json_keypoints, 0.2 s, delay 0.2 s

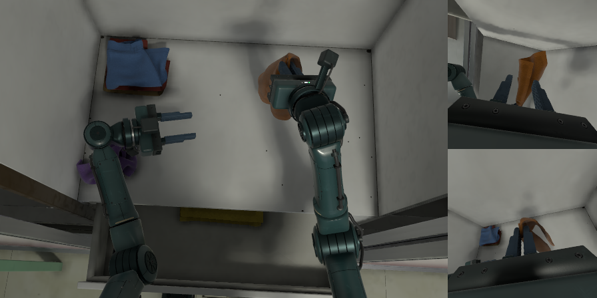R 630 -102 1132, 78 18 -60, 11 -98 -16, 7. L 564 103 937, 24 -95 -21, 97 24 3, 41. Base. Camera 237 15 1916, 27 0 -96, 5 -100 1
{"right": {"points": [536.7, -123.4, 1204.1, 628.5, -88.4, 1133.9, 631.4, -114.6, 1129.7]}, "left": {"points": [535.8, 216.9, 962.7, 593.9, 110.3, 938.5, 534.5, 95.9, 936.4]}, "base": [0.0, 0.0, 0.000]}

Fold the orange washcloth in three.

{"right": {"points": [538.0, -118.6, 1203.5, 629.7, -87.7, 1131.5, 634.4, -112.1, 1131.3]}, "left": {"points": [535.7, 217.0, 962.6, 593.9, 110.3, 938.5, 534.5, 96.0, 936.4]}, "base": [-0.2, 0.0, 0.000]}
